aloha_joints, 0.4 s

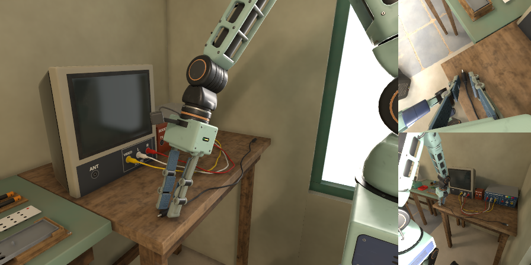R joints 18 26 32 128 20 21 -86, 416 173 24, 8 37 -92, 98 -21 0, 28. Torso joints 239. Camera 106 510 318, 55 -78 -29, -82 -57 0
[0.307, 0.457, 0.559, 2.239, 0.349, 0.371, -1.494, 0.20, 0.239]

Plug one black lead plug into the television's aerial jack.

[0.312, 0.461, 0.562, 2.244, 0.352, 0.363, -1.497, 0.13, 0.239]
